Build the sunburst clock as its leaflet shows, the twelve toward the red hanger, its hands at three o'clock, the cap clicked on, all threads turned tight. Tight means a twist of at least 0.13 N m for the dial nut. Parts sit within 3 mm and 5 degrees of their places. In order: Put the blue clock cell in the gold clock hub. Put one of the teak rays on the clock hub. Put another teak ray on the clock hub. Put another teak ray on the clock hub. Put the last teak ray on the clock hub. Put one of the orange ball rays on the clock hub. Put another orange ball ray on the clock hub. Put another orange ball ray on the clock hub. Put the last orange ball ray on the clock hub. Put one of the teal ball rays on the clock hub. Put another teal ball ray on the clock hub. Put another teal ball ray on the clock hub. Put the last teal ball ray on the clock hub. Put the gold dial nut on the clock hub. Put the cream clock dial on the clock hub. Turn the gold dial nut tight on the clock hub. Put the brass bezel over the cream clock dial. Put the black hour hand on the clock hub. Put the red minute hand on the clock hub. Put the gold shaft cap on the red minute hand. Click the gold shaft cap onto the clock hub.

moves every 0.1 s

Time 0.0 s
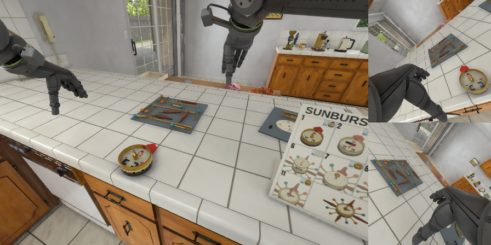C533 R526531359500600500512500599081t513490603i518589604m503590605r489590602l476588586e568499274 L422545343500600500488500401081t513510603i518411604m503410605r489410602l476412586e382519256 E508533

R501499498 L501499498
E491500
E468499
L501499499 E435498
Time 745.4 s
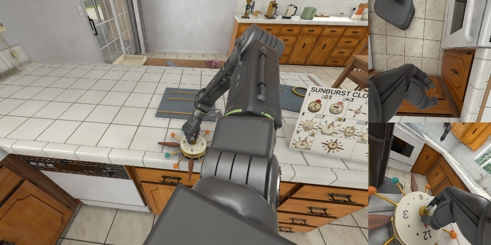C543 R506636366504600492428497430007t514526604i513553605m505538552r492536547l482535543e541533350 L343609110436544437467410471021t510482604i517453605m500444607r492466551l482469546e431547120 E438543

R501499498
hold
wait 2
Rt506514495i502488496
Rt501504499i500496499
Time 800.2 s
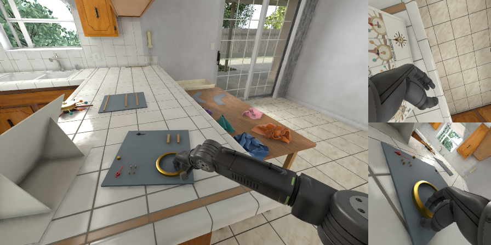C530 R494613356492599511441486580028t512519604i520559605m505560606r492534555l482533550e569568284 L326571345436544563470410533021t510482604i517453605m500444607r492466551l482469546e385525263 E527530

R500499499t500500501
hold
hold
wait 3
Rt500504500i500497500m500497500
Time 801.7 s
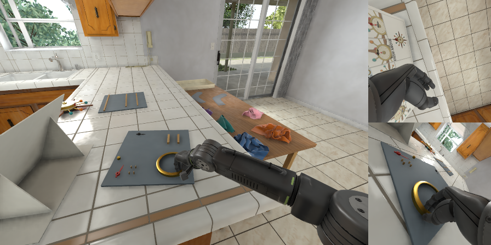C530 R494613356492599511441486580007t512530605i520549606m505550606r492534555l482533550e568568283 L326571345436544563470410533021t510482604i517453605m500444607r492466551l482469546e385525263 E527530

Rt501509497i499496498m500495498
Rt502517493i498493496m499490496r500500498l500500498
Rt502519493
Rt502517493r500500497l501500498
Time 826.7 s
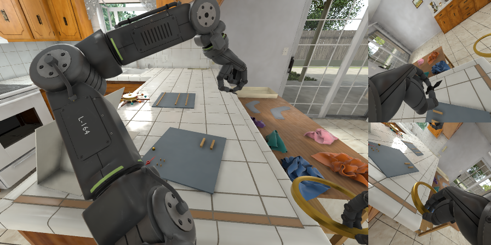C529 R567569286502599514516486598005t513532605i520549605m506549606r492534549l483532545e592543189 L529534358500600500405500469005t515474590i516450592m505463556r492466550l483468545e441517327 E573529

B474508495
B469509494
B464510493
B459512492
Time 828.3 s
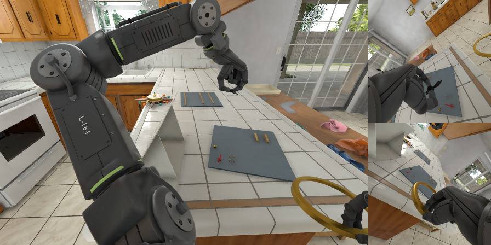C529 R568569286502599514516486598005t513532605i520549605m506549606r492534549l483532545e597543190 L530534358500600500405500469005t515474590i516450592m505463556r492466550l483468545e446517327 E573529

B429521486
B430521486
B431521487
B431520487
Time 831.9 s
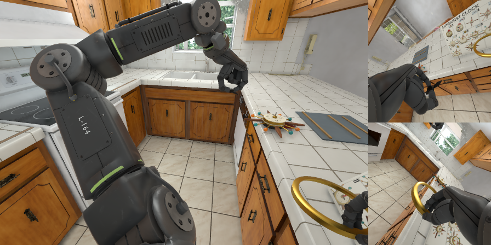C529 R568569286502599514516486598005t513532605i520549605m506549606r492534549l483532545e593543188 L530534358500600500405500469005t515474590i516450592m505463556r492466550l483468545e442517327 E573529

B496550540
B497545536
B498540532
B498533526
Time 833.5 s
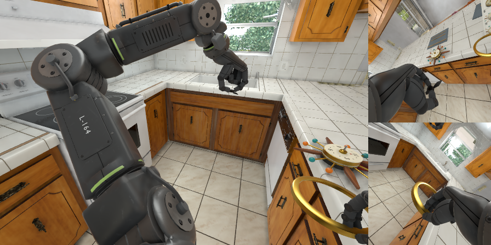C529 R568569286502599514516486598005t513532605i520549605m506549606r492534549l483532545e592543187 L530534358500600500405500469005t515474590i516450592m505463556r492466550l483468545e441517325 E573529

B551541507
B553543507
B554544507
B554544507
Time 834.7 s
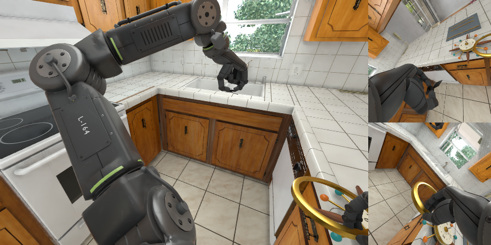C529 R568569285502599514516486598005t513532605i520549605m506549606r492534549l483532545e592543186 L529534358500600500405500469005t515474590i516450592m505463556r492466550l483468545e441517325 E573529

B515512502
B508507501
hold
hold
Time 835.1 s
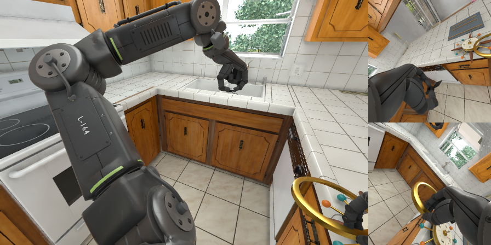C529 R568568285502599514516486598005t513532605i520549605m506549606r492534549l483532545e593543188 L529534358500600500405500469005t515474590i516450592m505463556r492466550l483468545e442517326 E573529

hold
hold
hold
hold
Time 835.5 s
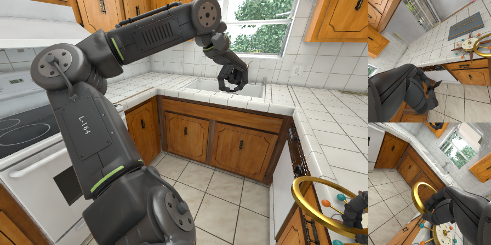C529 R568569286502599514516486598005t513532605i520549605m506549606r492534549l483532545e593543189 L530534358500600500405500469005t515474590i516450592m505463556r492466550l483468545e442517327 E573529

hold
hold
hold
hold
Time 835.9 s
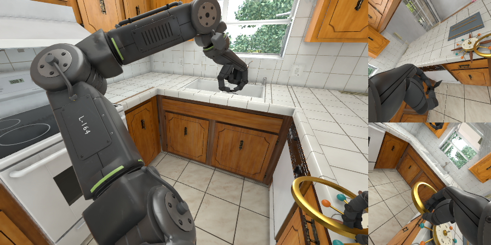C529 R568569286502599514516486598005t513532605i520549605m506549606r492534549l483532545e593543189 L530534358500600500405500469005t515474590i516450592m505463556r492466550l483468545e443517327 E573529

hold
E493500
E471501
E440502
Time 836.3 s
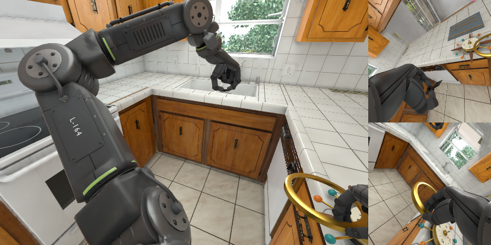C529 R564569290501599514510486599005t513532605i520549605m506549606r492534549l483532545e596543195 L522534360500600500407500463005t515474590i516450592m505463556r492466550l483468545e436517323 E569529

E407503
E380503
E363504
E359504
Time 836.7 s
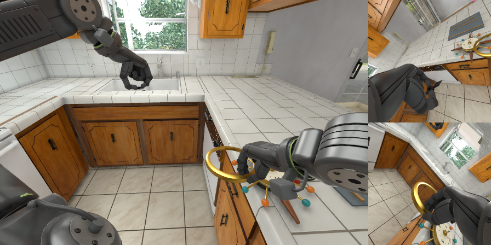C530 R526568315495599513460486591005t513532605i520549605m506549606r492534549l483532545e600543247 L455533355500600500437500422005t515474590i516450592m505463556r492466550l483468545e398516281 E540530

E368504
E389503
E421502
hold
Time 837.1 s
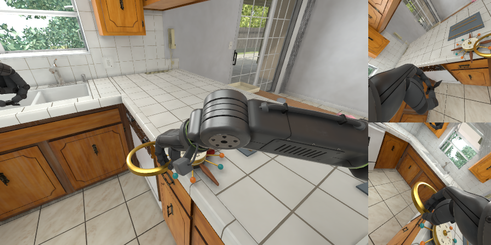C530 R485568318489599509424486564005t513532605i520549605m506549606r492534549l483532545e581542291 L403533322500600500478500402005t515474590i516450592m505463556r492466550l483468545e386516232 E513530

hold
hold
hold
hold
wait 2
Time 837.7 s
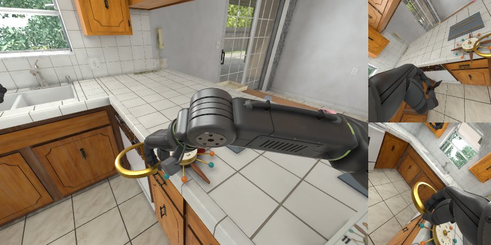C530 R481568318489599509422486561005t513532605i520549605m506549606r492534549l483532545e579542294 L400533319500600500482500402005t515474590i516450592m505463556r492466550l483468545e386516227 E511530

R506504509501504500500
R511509520501509501500
R518516535502515501500
R523521546503519501500
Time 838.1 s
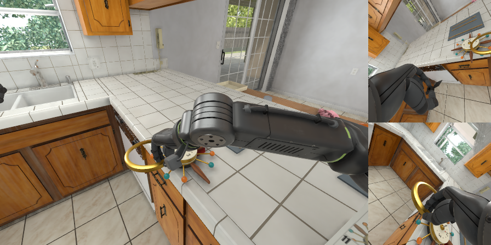C530 R485571326490599511429485568005t513532605i520549605m506549606r492534549l483532545e580544294 L400533319500600500482500402005t515474590i516450592m505463556r492466550l483468545e386516227 E511530

R526524554503522501500
R527526557503523501500
R528526558504524500500e497511503
R528526558504524500500
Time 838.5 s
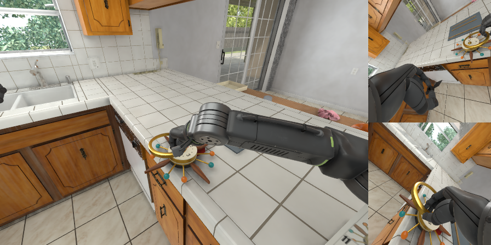C530 R493580344492598516448483584005t513532605i520549605m506549606r492534549l483532545e581549294 L400533319500600500482500402005t515474590i516450592m505463556r492466550l483468545e386516227 E511530

R526526554504523500500
R523526547504520500500
R517527532503514500500
R510525518
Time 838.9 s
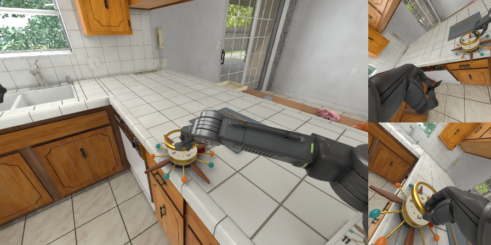C530 R500589359496598519466480592005t513532605i520549605m506549606r492534549l483532545e578554296 L400533319500600500482500402005t515474590i516450592m505463556r492466550l483468545e386516227 E511530

R505518507
hold
R501503499501501500500
hold
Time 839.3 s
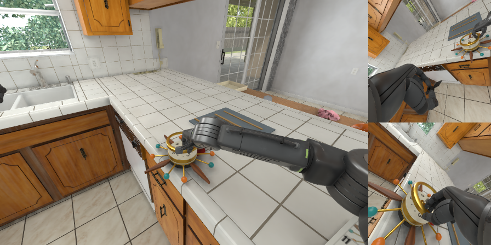C530 R500592361496598520468480592005t513532605i520549605m506549606r492534549l483532545e578556296 L400533319500600500482500402005t515474590i516450592m505463556r492466550l483468545e386516227 E511530

hold
hold
hold
R500506501498500499500
R499512502496500497500
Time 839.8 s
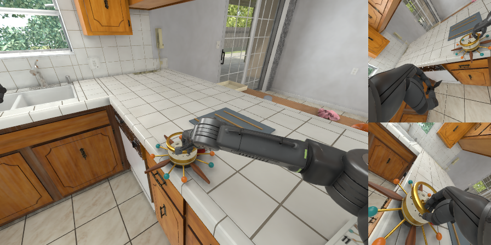C530 R500594361497598519468481593005t513532605i520549605m506549606r492534549l483532545e578557296 L400533319500600500482500402005t515474590i516450592m505463556r492466550l483468545e386516227 E511530

R498516503495500497500
R498515502496500497500
R499513500e494502502
R501511499
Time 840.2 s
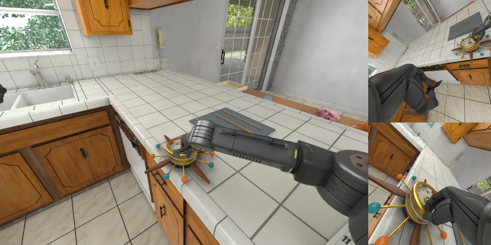C530 R500599361500599515468486594005t513532605i520549605m506549606r492534549l483532545e575558297 L400533319500600500482500402005t515474590i516450592m505463556r492466550l483468545e386516227 E511530

R502508496
R502506495501500501500
hold
hold
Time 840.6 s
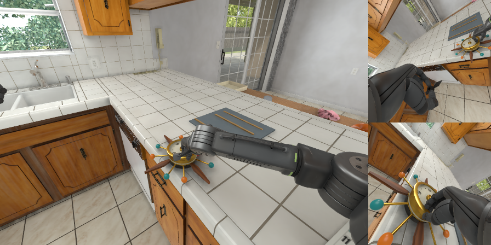C530 R500601361500599515468485593005t513532605i520549605m506549606r492534549l483532545e575559297 L400533319500600500482500402005t515474590i516450592m505463556r492466550l483468545e386516227 E511530

R501499498501500500500
hold
hold
hold
R501500498
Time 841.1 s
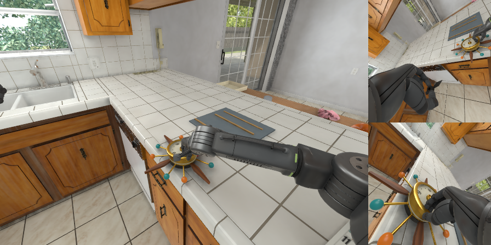C530 R500601361500599516468485593005t513532605i520549605m506549606r492534549l483532545e576559297 L400533319500600500482500402005t515474590i516450592m505463556r492466550l483468545e386516227 E511530

R501502498502500501500
R501505497503500501500
R502506497504500502500
R502506497504500502500
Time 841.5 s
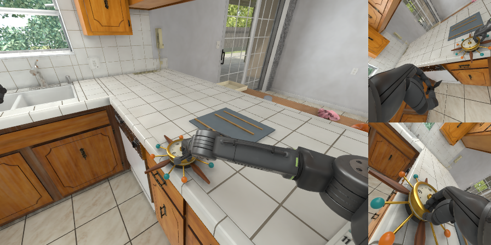C530 R500603360499598519468482593005t513532605i520549605m506549606r492534549l483532545e576561296 L400533319500600500482500402005t515474590i516450592m505463556r492466550l483468545e386516227 E511530

R501506497504500502500
R501505497
Ri499494498m499492496l500500501
R501499499499500499500
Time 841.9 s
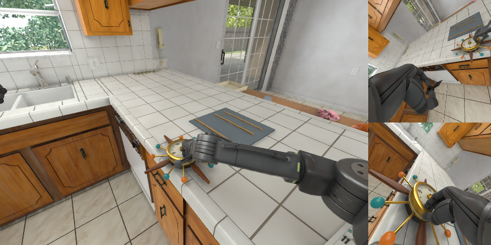C530 R500603361497597522468478592005t513533604i520549605m506550606r492534549l483532545e578562296 L400533319500600500482500402005t515474590i516450592m505463556r492466550l483468545e385516227 E511530

hold
Rt501516494
Rm499490496
Rm499491496
hold
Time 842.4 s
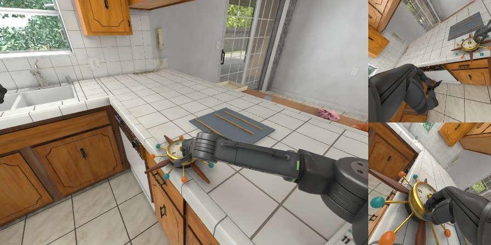C530 R500603360498598521468480593005t513533604i521550605m507550606r492534549l482532546e577562296 L400533319500600500482500402005t515474590i516450592m505463556r492466550l483468545e386516227 E511530

Rt500508497i499497499m499495498
R500499499499500500500t500499500i500499500m499500500
Ri500501500m500501500
Rt500499500i500502500m500502500
Rt500499500i500503500m500502500
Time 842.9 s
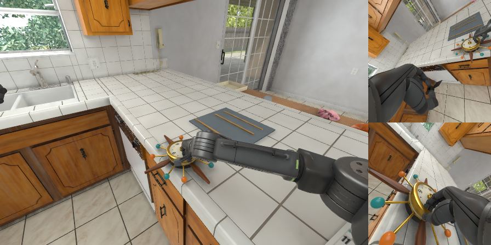C530 R500603360498598520468481593009t513531605i521551606m507552606r492534549l482532546e577562296 L400533319500600500482500402005t515474590i516450592m505463556r492466550l483468545e386516227 E511530

Rt500498500i500503500m500503500
Rt500491500i500507500m500506500r500500502l500500501
Rt500492500i500504500m499504500r500499502
Ri499502500m499502499r500498503l500501503
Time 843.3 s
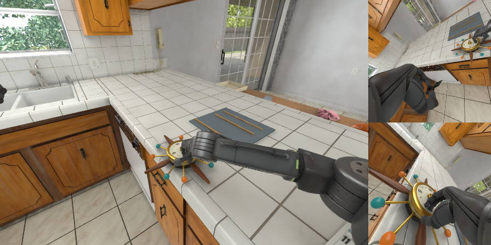C530 R500603360498598520468481593021t513523605i521557606m506557606r492534551l482532547e577561296 L400533319500600500482500402005t515474590i516450592m505463556r492466550l483468545e386516227 E511530

Rl500501503
Rr500500502
Rm499500500
R501498499l500500501
R501496499r500500501
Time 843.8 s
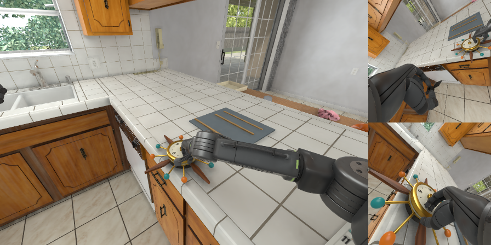C530 R500603360498598520468481593022t513522605i520556606m505557605r492533553l482533550e577561296 L400533319500600500482500402005t515474590i516450592m505463556r492466550l483468545e386516227 E511530

R501490499r500500501
R501483499
R501477498r500501501
R501473498
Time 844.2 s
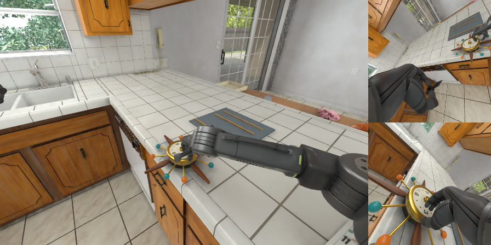C530 R500599360498598520468481593022t513522605i520556606m505557605r492533554l482532550e577559296 L400533319500600500482500402005t515474590i516450592m505463556r492466550l483468545e386516227 E511530

R501476498
R501484499r500500501
hold
R501497499
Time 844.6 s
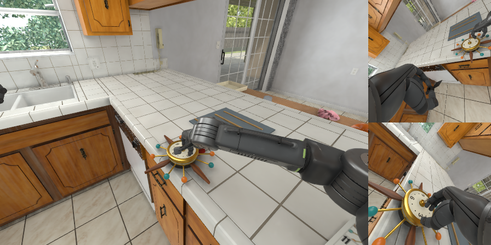C530 R500593361498598520468481593022t513522605i520556606m505557605r492533555l482532550e577557296 L400533319500600500482500402005t515474590i516450592m505463556r492466550l483468545e386516227 E511530

hold
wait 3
R501486503
R502472508
R503453514e493474500
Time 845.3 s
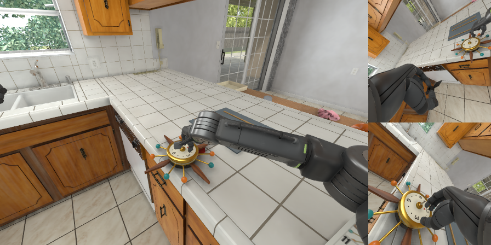C530 R500588362498598520468481593022t513522605i520556606m505557605r492533556l482532550e576555297 L400533319500600500482500402005t515474590i516450592m505463556r492466550l483468545e386516227 E511530

R504440518
R505431521
R506427522
R506426522
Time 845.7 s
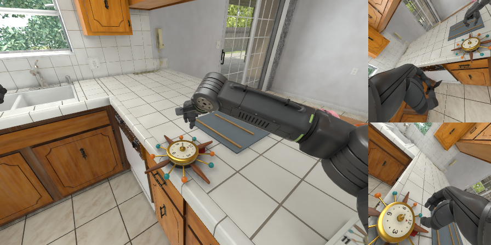C530 R502566370498598519468481593022t513522605i520556606m505557605r492533556l482532550e572545297 L400533319500600500482500402005t515474590i516450592m505463556r492466550l483468545e386516227 E511530

R506426522
R506427522
R505430521e457464495
R504441517e457466493
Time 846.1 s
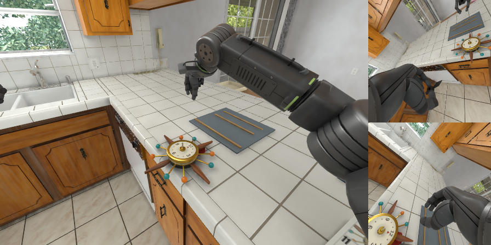C530 R503543377498598519468482593022t513522605i520556606m505557605r492533556l482532550e561534296 L400533319500600500482500402005t515474590i516450592m505463556r492466550l483468545e386516227 E511530

R503453513e460471491
R503470507e473481493
hold
R502494500501500500500
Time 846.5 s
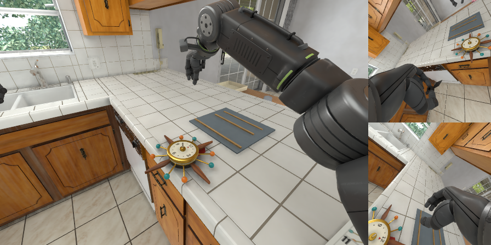C530 R503533380498598519468481593022t513522605i520556606m505557605r492533556l482532550e551526294 L400533319500600500482500402005t515474590i516450592m505463556r492466550l483468545e386516227 E511530

hold
hold
hold
hold
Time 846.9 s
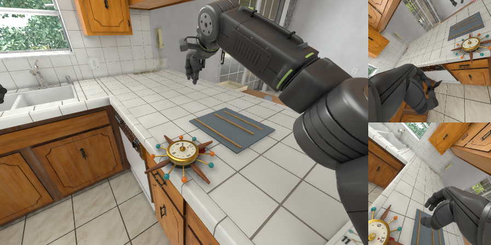C530 R503533380498598520468481593022t513522605i520556606m505557605r492533556l482532550e551526293 L400533319500600500482500402005t515474590i516450592m505463556r492466550l483468545e386516227 E511530

B497503500
B489510500
R500499497 B481518500
B479520500
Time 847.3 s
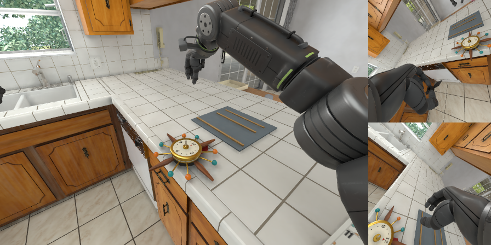C531 R503533380498598520468481593022t513522605i520556606m505557605r492533556l482532550e551526293 L399533318500600500482500402005t515474590i516450592m505463556r492466550l483468545e386516226 E511530

B485514501
B494505498
B501500488
B503498475
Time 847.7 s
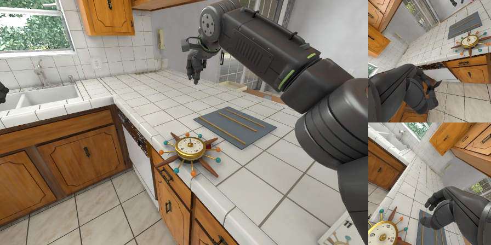C530 R505533381498598520468481593022t513522605i520556606m505557605r492533556l482532550e553526295 L401533319500600501482501402005t515474590i516450592m505463556r492466550l483468545e388516228 E511530

B503497463
B503497453
B504497443
B504497435
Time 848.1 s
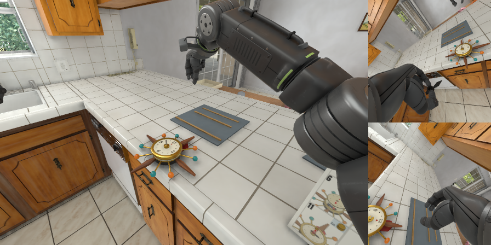C530 R503533380498598520468481593022t513522605i520556606m505557605r492533556l482532550e550526295 L400533319500600500482501402005t515474590i516450592m505463556r492466550l483468545e386516224 E511530

B505496429
B505495425
B505495424
B505496425
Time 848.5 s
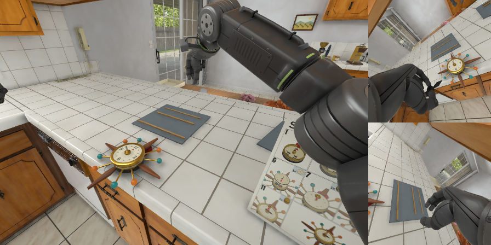C531 R504534380498598520468481593022t513522605i520556606m505557605r492533556l482532550e548526294 L400533318500600500482500402005t515474590i516450592m505463556r492466550l483468545e385516223 E511530

B505496428
B505497434
B504497441
B503497450
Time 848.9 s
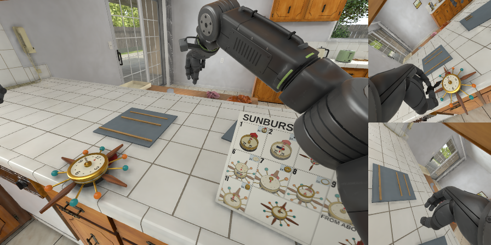C530 R503533380498598520468481593022t513522605i520556606m505557605r492533556l482532550e549526294 L400533318500600500482500402005t515474590i516450592m505463556r492466550l483468545e385516224 E511530

B503498460
B502499472
B501499485
B504497492
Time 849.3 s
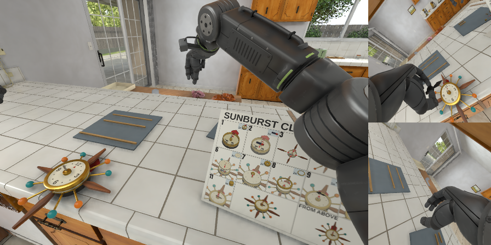C530 R503533380498598520468481593022t513522605i520556606m505557605r492533556l482532550e550526293 L400533318500600500482500402005t515474590i516450592m505463556r492466550l483468545e385516226 E511530

B512491485
B520485474
B522484471
B514489482
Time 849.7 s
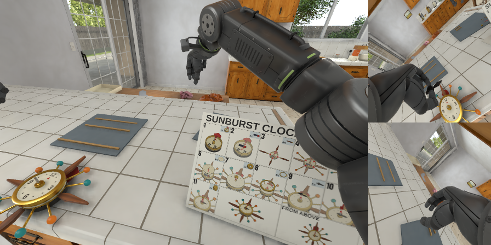C531 R504534380498598519468481593022t513522605i520556606m505557605r492533556l482532550e549526292 L400533319500600500482500402005t515474590i516450592m505463556r492466550l483468545e384516224 E511530

hold
hold
hold
hold
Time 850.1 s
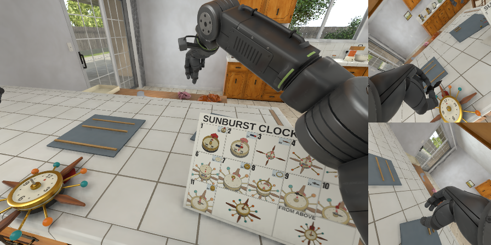C530 R503532380499598520468480593022t513522605i520556606m505557605r492533556l482532550e553526295 L400533318501600501482501402005t515474590i516450592m505463556r492466550l483468545e387517228 E511530

hold
hold
hold
hold
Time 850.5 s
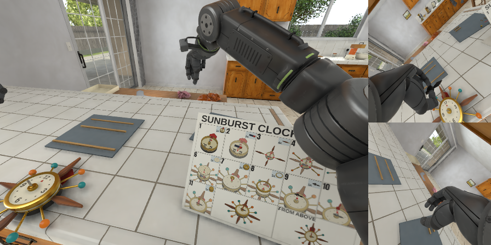C531 R503534380498598519468481593022t513522605i520556606m505557605r492533556l482532550e550526293 L400533318500600500482500402005t515474590i516450592m505463556r492466550l483468545e385516226 E511530

hold
hold
hold
hold
